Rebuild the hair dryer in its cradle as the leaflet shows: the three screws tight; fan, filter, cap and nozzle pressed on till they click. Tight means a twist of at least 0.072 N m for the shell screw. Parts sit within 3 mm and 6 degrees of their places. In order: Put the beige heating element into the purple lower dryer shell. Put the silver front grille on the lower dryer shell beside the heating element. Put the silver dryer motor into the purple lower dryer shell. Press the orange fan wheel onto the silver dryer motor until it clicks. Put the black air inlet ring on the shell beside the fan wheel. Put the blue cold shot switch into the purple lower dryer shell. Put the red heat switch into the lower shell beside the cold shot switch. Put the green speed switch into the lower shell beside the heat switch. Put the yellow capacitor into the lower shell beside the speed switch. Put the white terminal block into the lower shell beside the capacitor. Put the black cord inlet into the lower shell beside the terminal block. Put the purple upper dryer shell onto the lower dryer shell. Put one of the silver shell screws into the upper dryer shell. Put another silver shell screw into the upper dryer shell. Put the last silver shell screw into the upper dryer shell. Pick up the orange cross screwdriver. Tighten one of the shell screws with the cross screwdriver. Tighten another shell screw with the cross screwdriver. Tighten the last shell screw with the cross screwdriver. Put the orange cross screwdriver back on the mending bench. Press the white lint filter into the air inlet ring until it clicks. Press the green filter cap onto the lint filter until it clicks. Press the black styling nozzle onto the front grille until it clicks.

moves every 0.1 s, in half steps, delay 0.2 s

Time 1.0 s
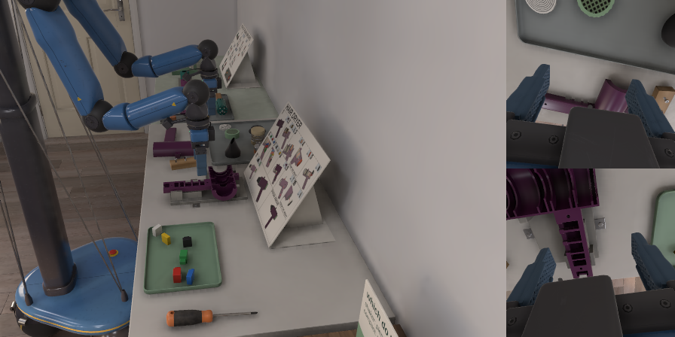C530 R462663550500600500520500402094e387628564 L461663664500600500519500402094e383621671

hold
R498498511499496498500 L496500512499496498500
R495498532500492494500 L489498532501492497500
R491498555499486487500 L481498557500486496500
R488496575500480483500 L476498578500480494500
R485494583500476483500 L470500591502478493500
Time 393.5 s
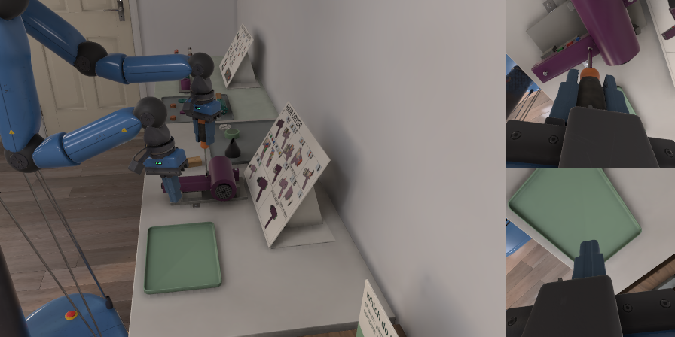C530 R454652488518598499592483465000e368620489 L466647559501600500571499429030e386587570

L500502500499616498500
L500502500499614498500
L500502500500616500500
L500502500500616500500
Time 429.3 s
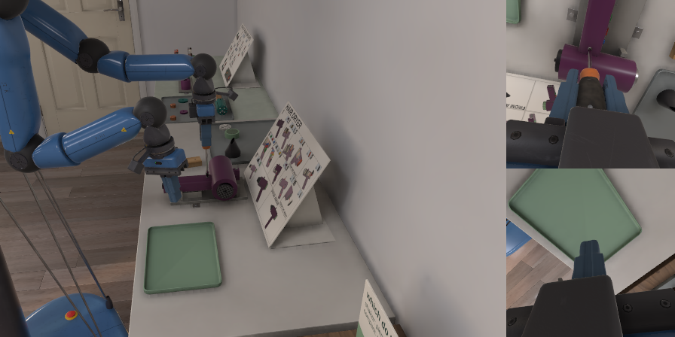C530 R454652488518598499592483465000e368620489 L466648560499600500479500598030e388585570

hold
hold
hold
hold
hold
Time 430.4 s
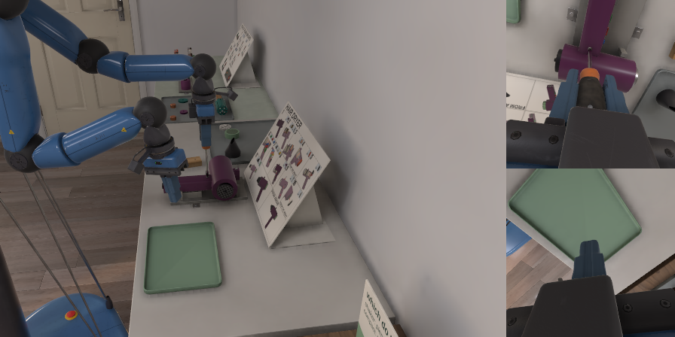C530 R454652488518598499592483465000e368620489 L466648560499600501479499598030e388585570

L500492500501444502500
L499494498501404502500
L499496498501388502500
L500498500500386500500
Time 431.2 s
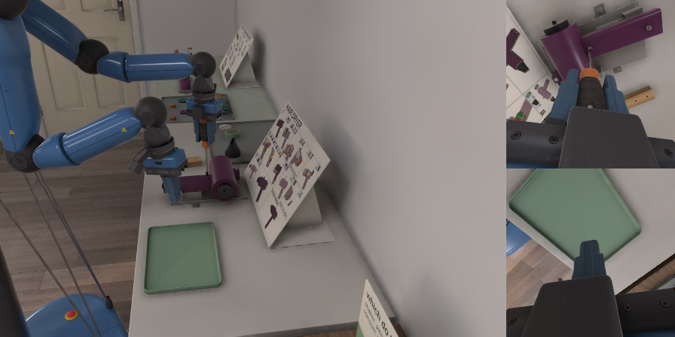C530 R454652488518598499592483465000e368620489 L466647559499600498401499517030e387586570

L500498500501384502500
L500498500500384500500
L500498500500384500500
L498500501498384501500
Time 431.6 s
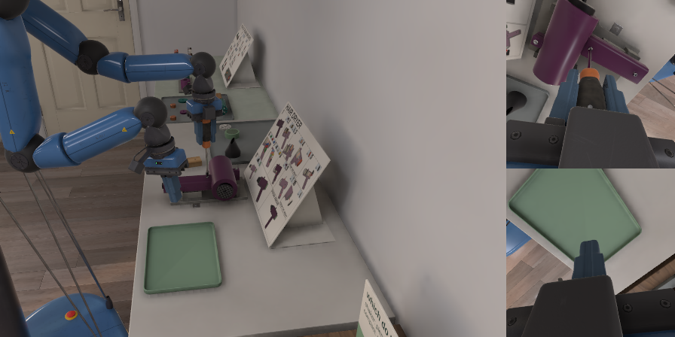C530 R454652488518598499592483465000e368620489 L467647559500600498424499435030e387586570

L499500503498384501500
L501500502501384502500
L501498502501384502500
L500498500500386500500
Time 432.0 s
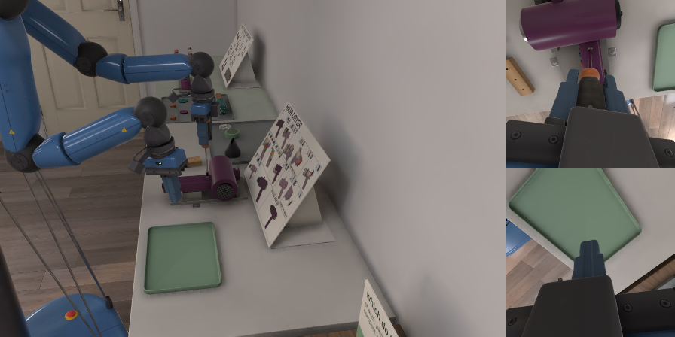C530 R454652488518598499592483465000e368620489 L466647560502600499502499400030e386587570

L498500501500386500500
L498498501500384500500
L498498501500384500500
L500500500500384500500
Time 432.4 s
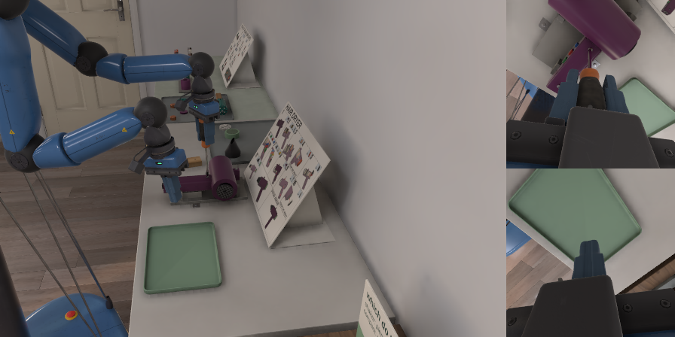C530 R454652488518598499592483465000e368620489 L467647560502600501578499438030e386587570

L500502500500384500500
L497504499500392500500
L497508499498434501500
L497512499498484501500
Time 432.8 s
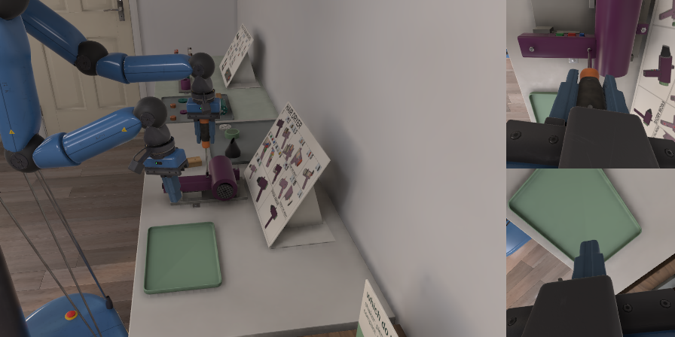C530 R454652488518598499592483465000e368620489 L467647560501600502598499520030e387586570

L500514500500538500500
L500514500500580500500
L500514500500598500500
L500514500500600500500
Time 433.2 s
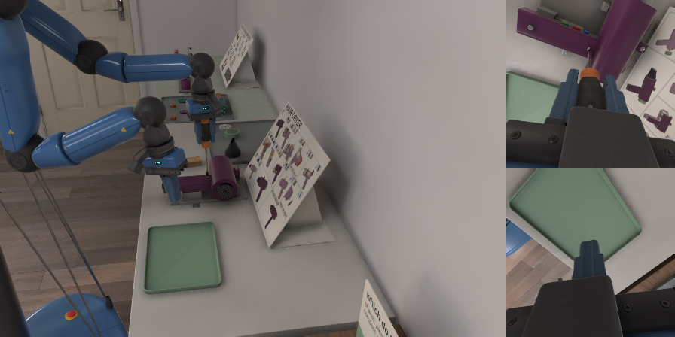C530 R454652488518598499592483465000e368620489 L466647560501600502598499518030e387586570

L500514500500602500500
L498514501500602500500
L498514501500600500500
L498514501500600500500
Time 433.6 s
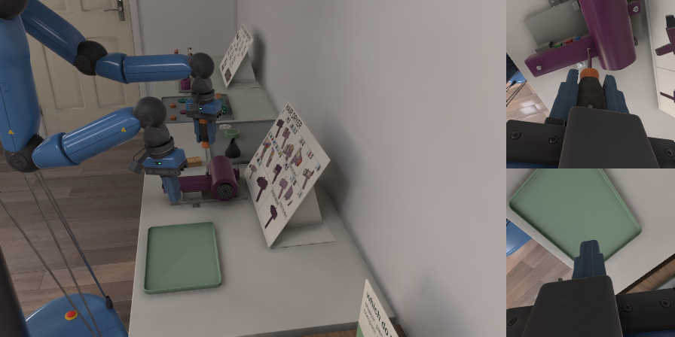C530 R454652488518598499592483465000e368620489 L467647560502600501584499446030e386587570

L498514501501602502500
L498514501501602502500
L498514501500602500500
L500508500499594498500
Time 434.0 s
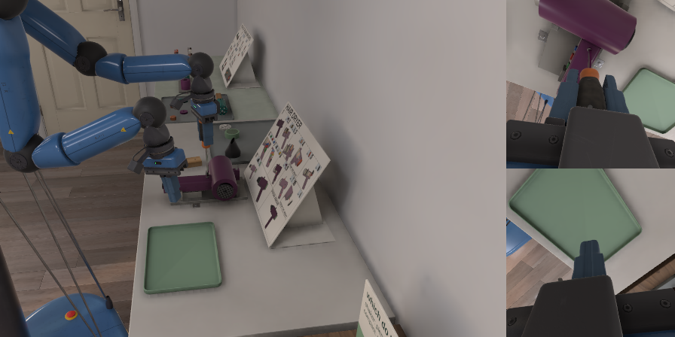C530 R454652488518598499592483465000e368620489 L467648559502600499525499403030e387587570

L498508501500558500500
L500508500500522500500
hold
hold
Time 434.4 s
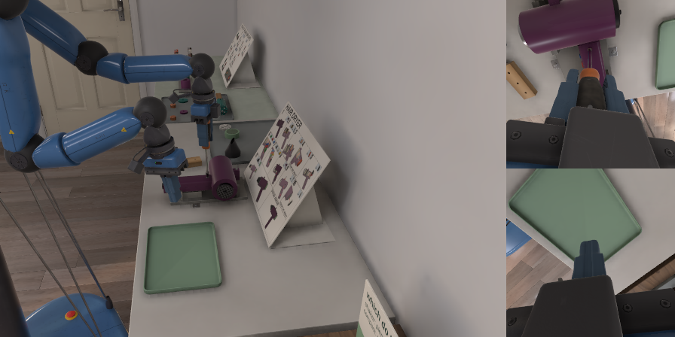C530 R454652488518598499592483465000e368620489 L467648559501600498472499404030e387586570

hold
hold
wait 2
L498508501499532498500
L498508501499564498500
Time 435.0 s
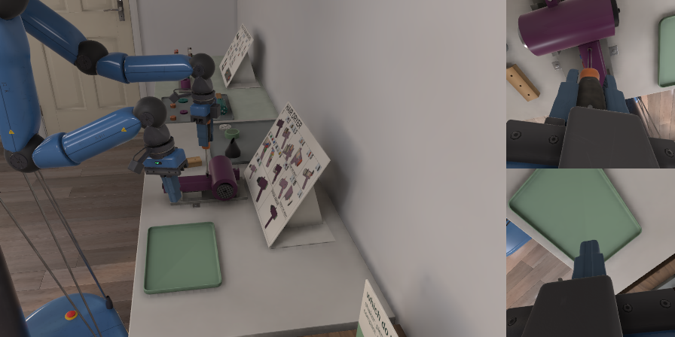C530 R454652488518598499592483465000e368620489 L467648559501600498471499404030e387586570

L498508501500578500500
L500508500500580500500
L498508501500578500500
L498508501500578500500
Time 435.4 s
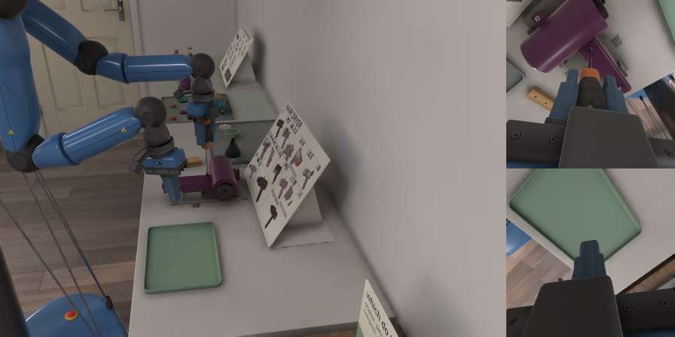C530 R454652488518598499592483465000e368620489 L466648559500600498427499432030e387586570

L498508501500578500500
L498508501499578498500
L498508501499578498500
L498508501500580500500
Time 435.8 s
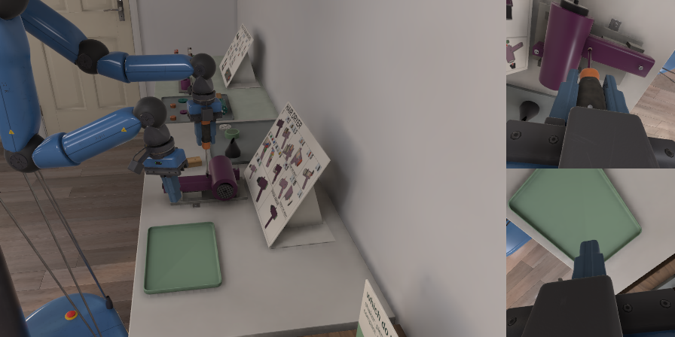C530 R454652488518598499592483465000e368620489 L466648559500600498401499483030e387586570

L498508501500578500500
L498508501500578500500
L499508503500580500500
L499508503500580500500
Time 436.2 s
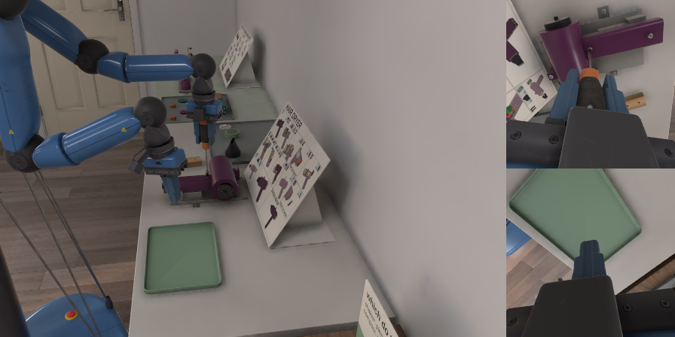C530 R454652488518598499592483465000e368620489 L466648559499600499409500540030e388585570

L499508503500578500500
L498508501500574500500
L498508501500558500500
L500500500500498500500
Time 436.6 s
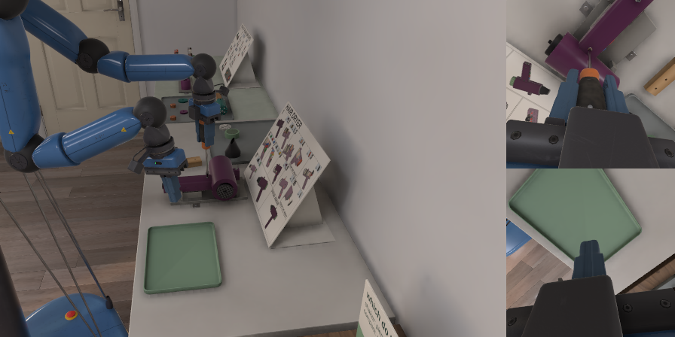C530 R454652488518598499592483465000e368620489 L466648560499600499445500583030e388585570

hold
hold
hold
L500500500
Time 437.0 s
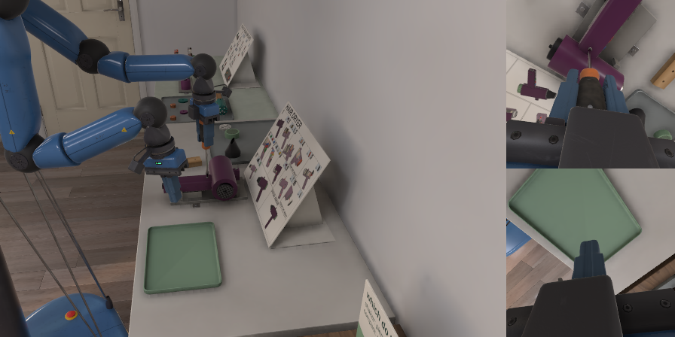C530 R454652488518598499592483465000e368620489 L466648560498600500444499583030e388585570

hold
hold
hold
hold
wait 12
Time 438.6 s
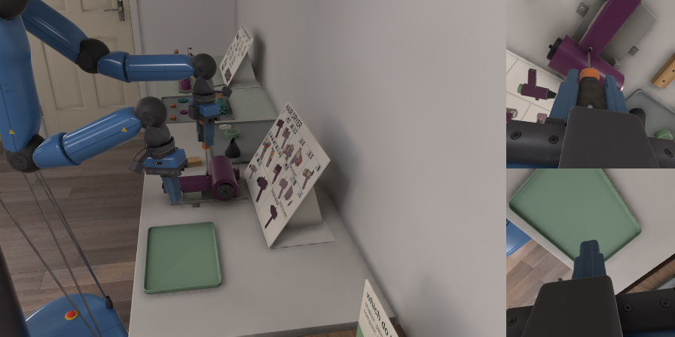C530 R454652488518598499592483465000e368620489 L466648560498600500444500583030e388585570

L500500500500502500500
L500502500500516500500
L502502499500530500500
L500504500500536500500
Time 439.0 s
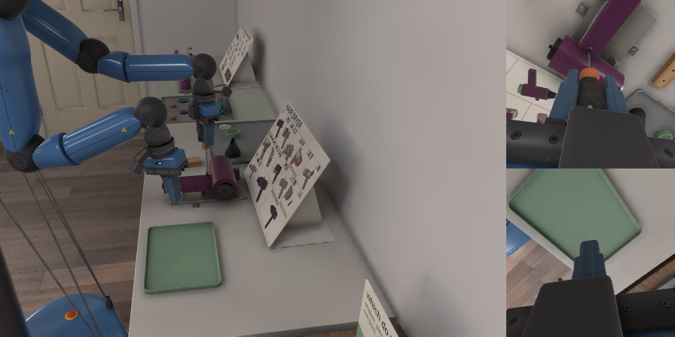C530 R454652488518598499592483465000e368620489 L466648560498600500446499584030e388584570

L500504500500534500500
L500504500500522500500
hold
hold
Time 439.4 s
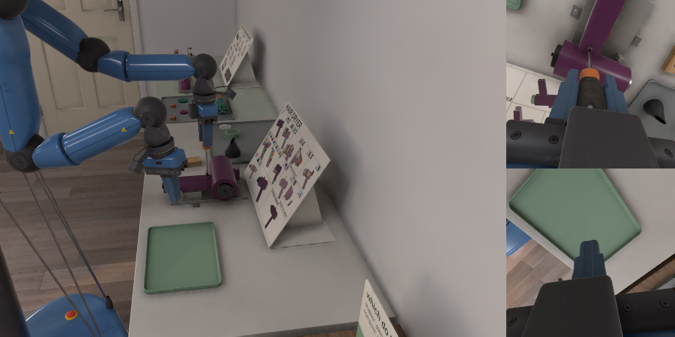C530 R454652488518598499592483465000e368620489 L466648560498600500467499594030e389584570

hold
L500502500500490500500
L500502500500480500500
hold
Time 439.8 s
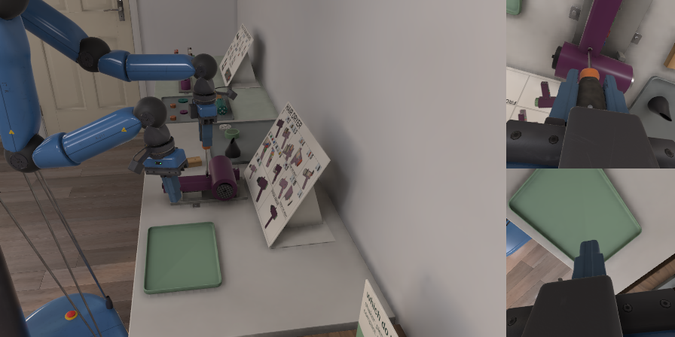C530 R454652488518598499592483465000e368620489 L466648560498600500465499594030e389584570

L500500500499494498500
L500494500
L500488500
L502488495
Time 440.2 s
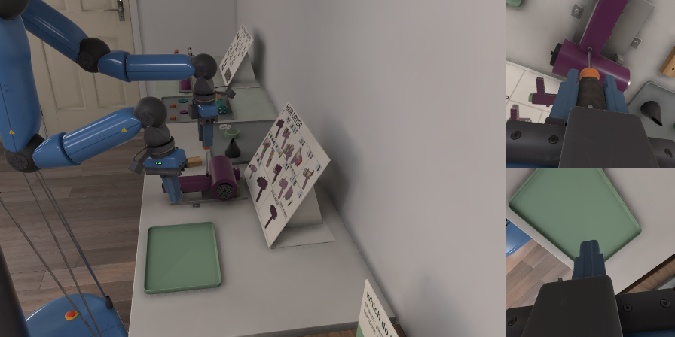C530 R454652488518598499592483465000e368620489 L466648560498600500459499591030e388584570

L503492492
L503494492
hold
hold
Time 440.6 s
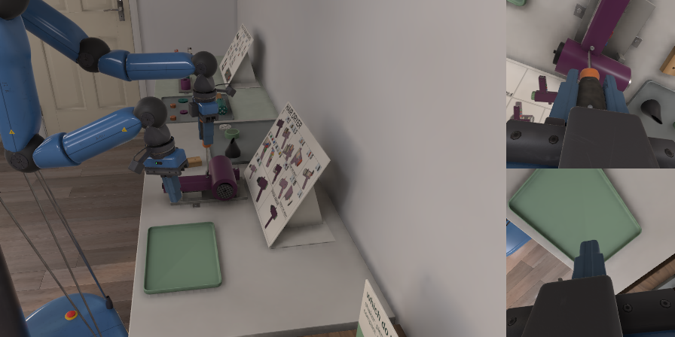C530 R454652488518598499592483465000e368620489 L467646558498600500459499591030e389584569

hold
hold
hold
hold
hold
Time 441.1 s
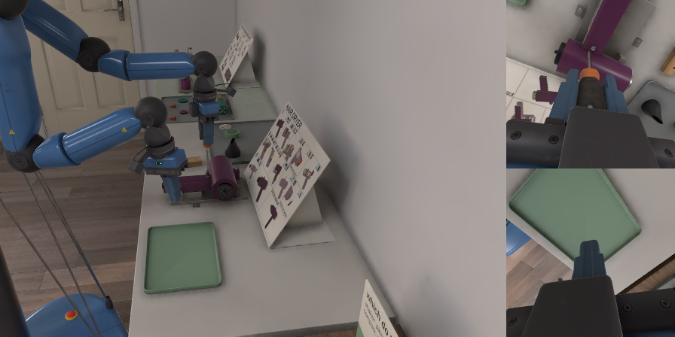C530 R454652488518598499592483465000e368620489 L467646558498600500459499591030e389584569

hold
hold
hold
hold
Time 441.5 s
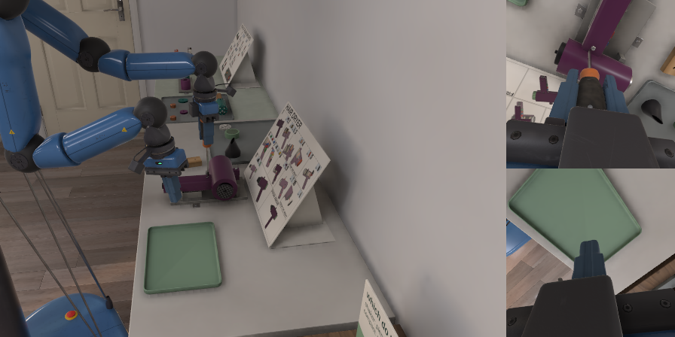C530 R454652488518598499592483465000e368620489 L467646558498600500459499591030e389584569

hold
hold
hold
hold
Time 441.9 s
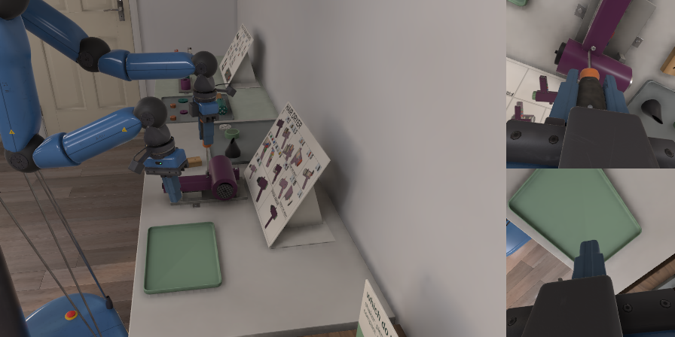C530 R454652488518598499592483465000e368620489 L467646558498600500459499591030e389584569

L496486500501484502500
L492474501501462502500
L487478501502436499500
L482490498502414499500
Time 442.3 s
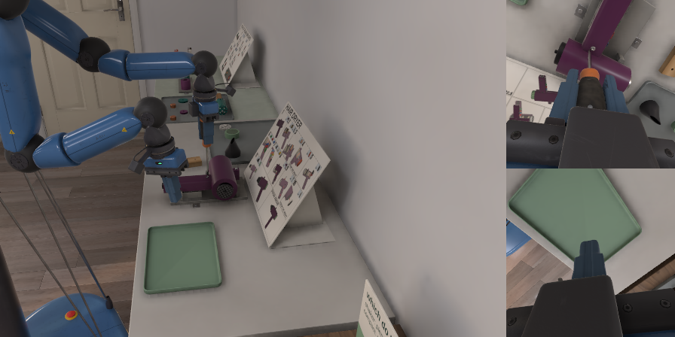C530 R454652488518598499592483465000e368620489 L467644558498600500451499587030e388584569

L480496497503402501500
L480498499503396501500
L482500498502392499500
L480500499503394501500
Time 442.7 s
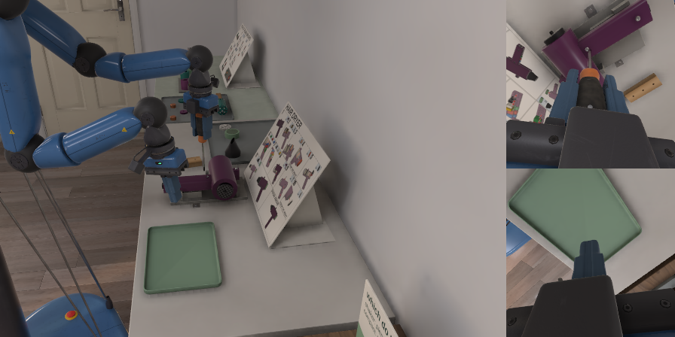C530 R454652488518598499592483465000e368620489 L463642558498600500408498538030e384589569

L480500499503394501500
L480500499502394499500
L480500499502394499500
L480498499502394499500
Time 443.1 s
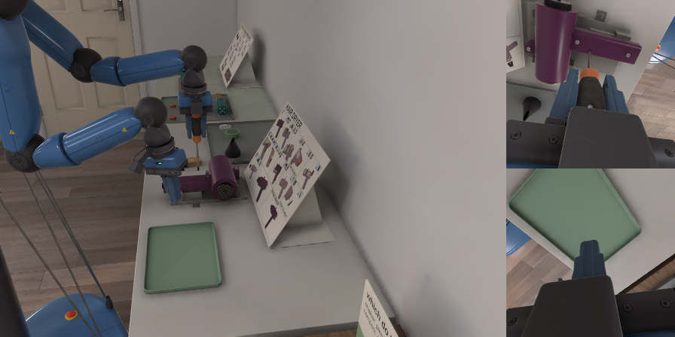C530 R454652488518598499592483465000e368620489 L459642558498600501409499459030e381593569

L480498499502394499500
L480500499503392501500
L480500499501394502500
L480498499502394499500
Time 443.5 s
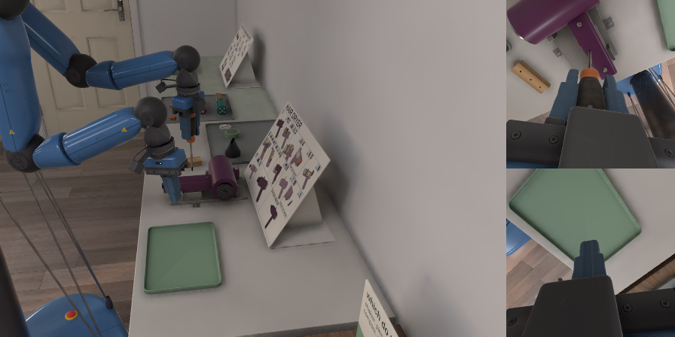C530 R454652488518598499592483465000e368620489 L454642558499600501467500406030e377596569

L480500499502394499500
L480500499502394499500
L478500500502394499500
L480498497502394499500
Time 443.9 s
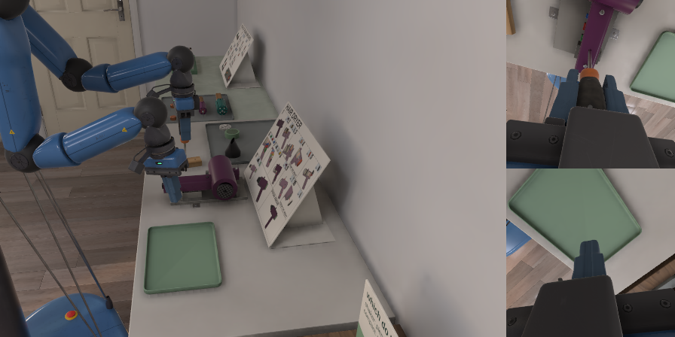C530 R454652488518598499592483465000e368620489 L450642557498600501546502411030e373600570

L481498496502394499500
L480500499502394499500
L480500499502394499500
L480500499502392499500
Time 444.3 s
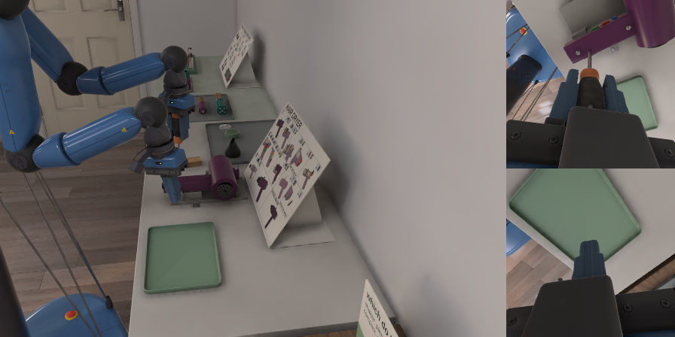C530 R454652488518598499592483465000e368620489 L446642557498600501596502472030e370602570

L480500499502392499500
L480500499502394499500
L480500499502400499500
L485502499502408499500
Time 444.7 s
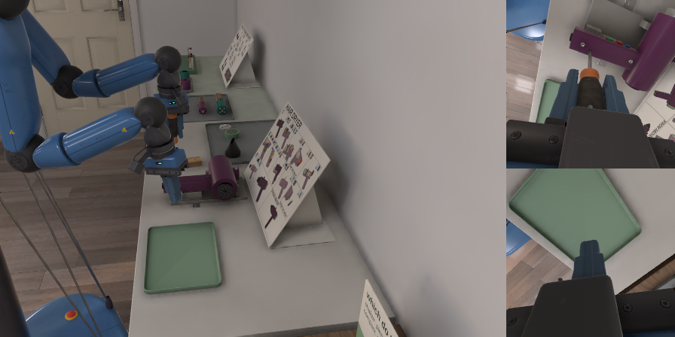C530 R454652488518598499592483465000e368620489 L442642557498600501586501551030e366605570

L489512500502432499500
L491518499500460500500
L496512500500482500500
hold
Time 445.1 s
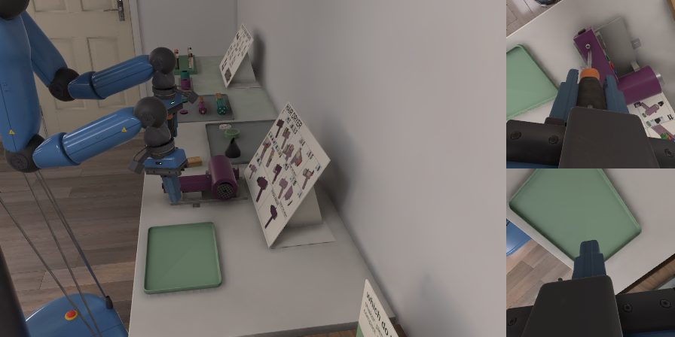C530 R454652488518598499592483465000e368620489 L439644556498600502543499590030e363607570

hold
hold
hold
hold
hold
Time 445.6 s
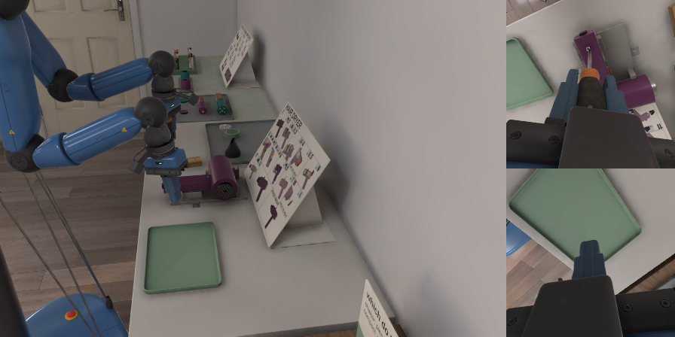C530 R454652488518598499592483465000e368620489 L438645556498600501539499592030e363607570

hold
hold
hold
hold
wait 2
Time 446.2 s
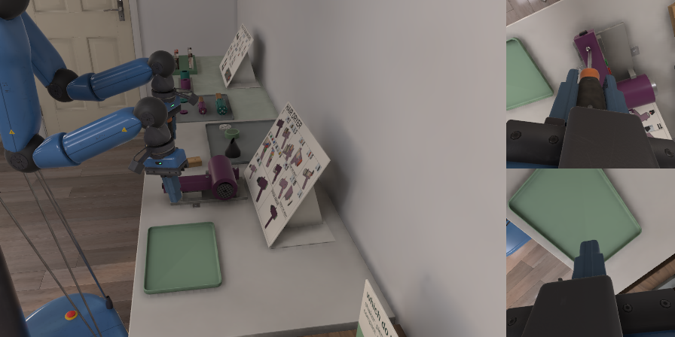C530 R454652488518598499592483465000e368620489 L438645556498600501539499592030e363607570

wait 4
L500500496
L500502494
L500500496
hold
